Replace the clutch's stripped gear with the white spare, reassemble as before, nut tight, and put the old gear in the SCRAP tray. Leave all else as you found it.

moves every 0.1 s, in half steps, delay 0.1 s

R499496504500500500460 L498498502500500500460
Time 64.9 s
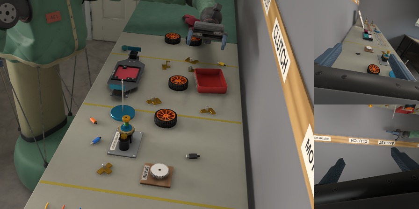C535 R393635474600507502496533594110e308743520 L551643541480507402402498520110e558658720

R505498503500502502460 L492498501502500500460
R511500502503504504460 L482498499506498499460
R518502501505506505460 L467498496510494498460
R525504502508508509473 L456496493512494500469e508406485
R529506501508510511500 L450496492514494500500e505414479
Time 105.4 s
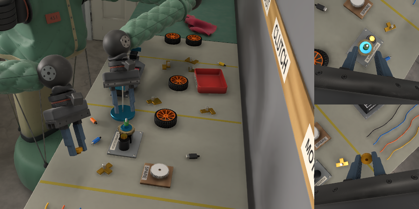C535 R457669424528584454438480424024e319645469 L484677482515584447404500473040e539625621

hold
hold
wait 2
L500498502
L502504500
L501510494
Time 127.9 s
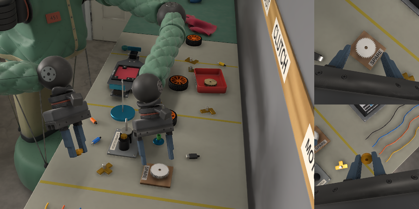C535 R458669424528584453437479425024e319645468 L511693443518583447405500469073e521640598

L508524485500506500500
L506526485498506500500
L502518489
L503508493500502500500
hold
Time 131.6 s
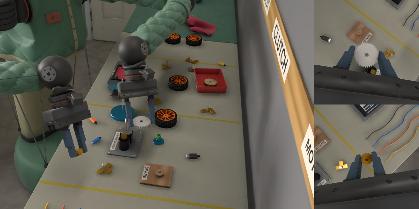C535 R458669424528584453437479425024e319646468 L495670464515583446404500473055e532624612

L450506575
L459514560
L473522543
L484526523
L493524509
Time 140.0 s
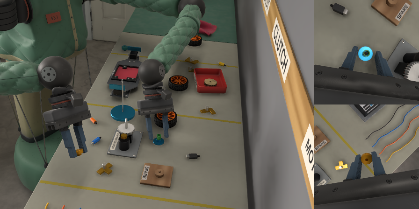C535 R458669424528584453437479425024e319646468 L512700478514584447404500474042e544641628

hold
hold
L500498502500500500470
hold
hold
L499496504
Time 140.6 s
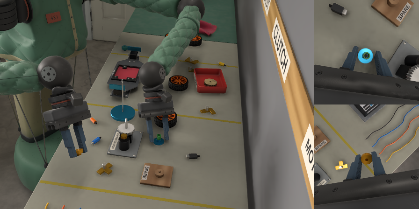C535 R458669424528584453437479425024e319646468 L513701477515584447404500473018e544641627

hold
hold
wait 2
L498490502
L498480502
L498462502
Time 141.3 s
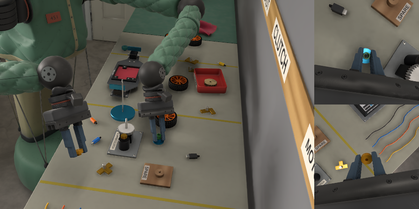C535 R458669424528584453437479425024e319646468 L512699477515584447404500473017e544641627

L498448502
L492432503
L480420503
L464418502e484460478
L449420501
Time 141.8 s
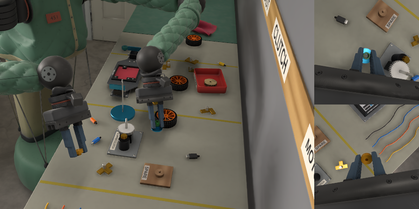C535 R458669424528584453437479425024e319646468 L509683477515584447404500473017e543632626

L433432501
L423446501
L423472501
L429488502
L446504503
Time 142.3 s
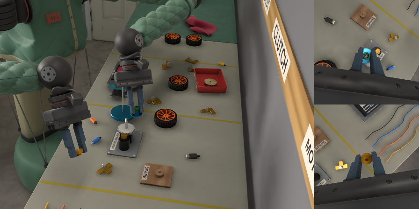C535 R458669424528584453437479425024e319646468 L490673477515584447404500473017e538624620

L464510502
L484512503
L494508503
L501502504
hold
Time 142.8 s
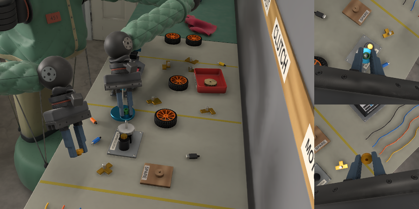C535 R458669424528584453437479425024e320646468 L486675476515584447404500473017e537626618

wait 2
L498498502
L500500502
L500504502
L500506502
L498506502
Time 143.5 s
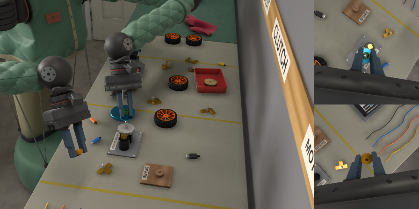C535 R458669424528584453437479425024e319646468 L486676476515584447404500473017e537626618

L498506502
L498506502
L501506504
L501506504
L501506504
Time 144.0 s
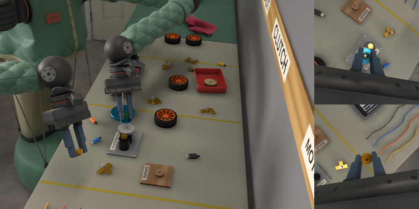C535 R458669424528584453437479425024e319646468 L486679476515584447404500473017e537628618

L498504502
L498502502
hold
L501500504
hold
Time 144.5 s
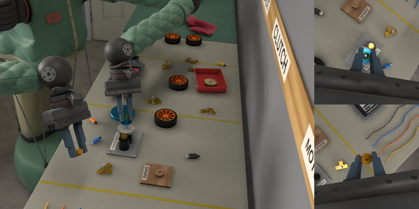C535 R458669424528584453437479425024e319646468 L486680476515584447404500473017e537629618

L498502502
L498502502
L498504502
L498506502
L498508502
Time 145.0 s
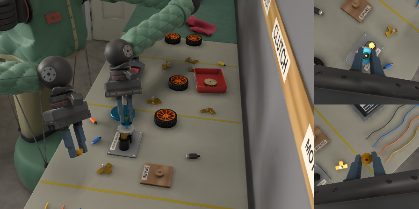C535 R458669424528584453437479425024e319646468 L486682476515584447404500473017e537629617

L498508502
L498508502
L498508502
L498508502
L498508502e494512491
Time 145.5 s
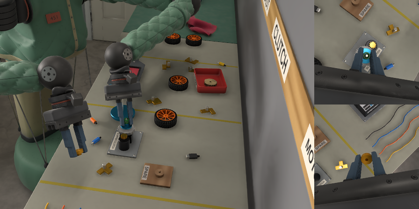C535 R458669424528584453437479425024e319646468 L486685476515584447404500473017e537631617

L498508502e494512491
L498508502e494512491
L498510502
L498510502
L500496502
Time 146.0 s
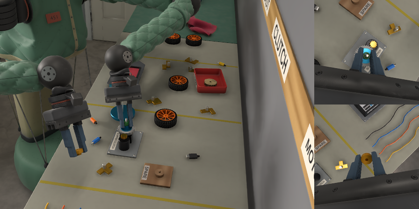C535 R458669424528584453437479425024e319646468 L486687476515583447404500473017e537631617

hold
hold
hold
hold
hold
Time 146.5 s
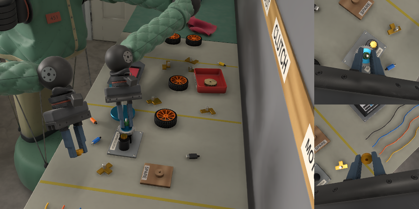C535 R458669424528584453437479425024e319646468 L486687476515584447404500473017e537631617

L498498502500500500514
hold
hold
L499496504
R501496506 L499492504
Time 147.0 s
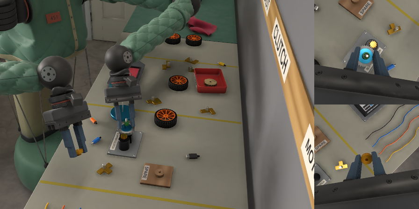C535 R458669424528584453437479425024e319646468 L486687476515584447404500474031e537631617

R504496513502498502500 L499482506
R511498527505494505500 L499468508
R522500545508488509500 L498446514
R531502562513484514500 L496430525
R540502580517480517500 L495420541
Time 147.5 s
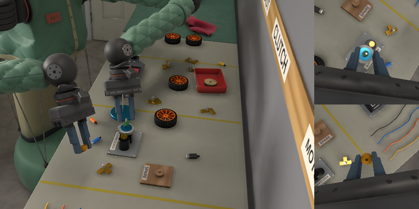C535 R461670430527587459443480420024e322646468 L485679478515584447404500474031e537628618

R546504590519478519500 L496424560500500500540
R546504594519476519500 L497438578500500500540e524470547
R546504592520476521500 L497452592500500500540e527474554
R546504594520476521500 L495460604500500500540e533482565
R544504594520476521500 L496468608500500500539e532486568
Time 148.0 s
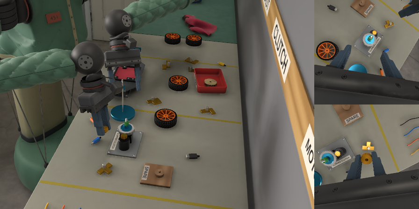C535 R474672455516597481466487407024e342645465 L484663499515583447404500473086e545617634

R544504594519476519500 L497468612
R541504588519476519500 L496470606
R535508577517480517500 L496472596
R529514562513484514500 L497478578
R519516539508490509500e543506503 L497484555
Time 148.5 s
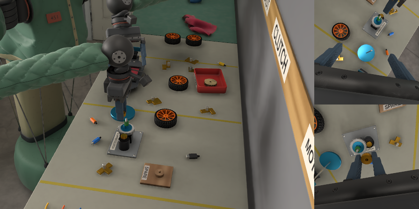C535 R483674476502600497485498401024e360646465 L483656524515583446404500473110e552613653

R510516523505494503500 L497490533
R504512511 L499494516
R501508506
R500500502500500500500
hold
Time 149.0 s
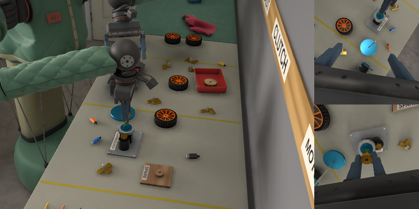C535 R485678478500600500488500401024e362647465 L483655528515583447404500473110e553612656

R499496504
hold
hold
hold
L498498500
hold
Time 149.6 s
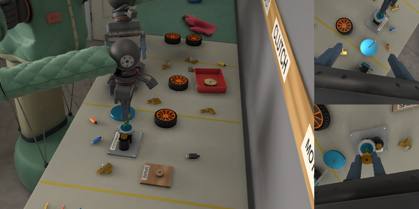C535 R485678478500600500488500401024e361647465 L483655528515583447404500473110e553612656

hold
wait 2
R502500502
R502502502
R500502502
hold
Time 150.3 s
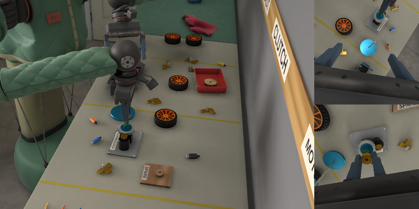C535 R485679478500600500488500401024e362647465 L483655528515583447404500473110e553612656

R501500504
R501500504
hold
R498500502
hold
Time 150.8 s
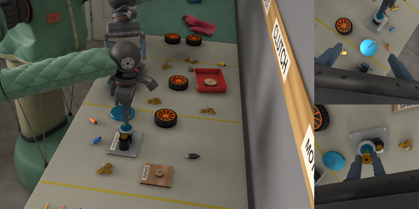C535 R485679478500600500488500401024e362647465 L483655528515583447404500473110e553612656

R498500502
R500502502
R501506504
R501506504
R498506502
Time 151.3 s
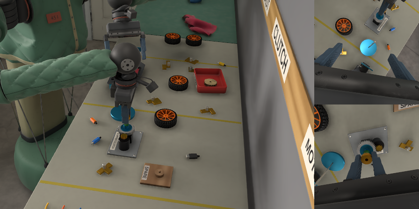C535 R485681478500600500488500401024e362648465 L483655528515583447404500473110e553612656

R498506502
R500496502
hold
hold
hold
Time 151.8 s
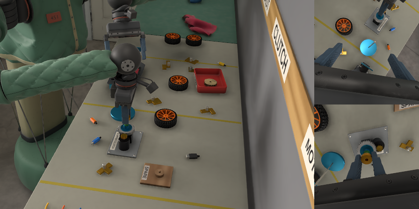C535 R485681478500600500488500401024e362648465 L483655528515583447404500473110e553612655

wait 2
R498498502500504500500
R498498502500520500500
R498498502500542500500
R498498502500570500500
R500498502500592500500
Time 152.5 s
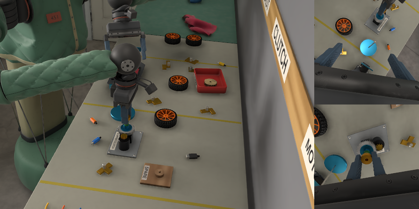C535 R485681478500600500468500405024e362649465 L483655528515583447404500473110e553612656

R500500502500606500500
R500500502500612500500
R498500502500614500500e508502501
R498500502500614500500
R498500502500616500500
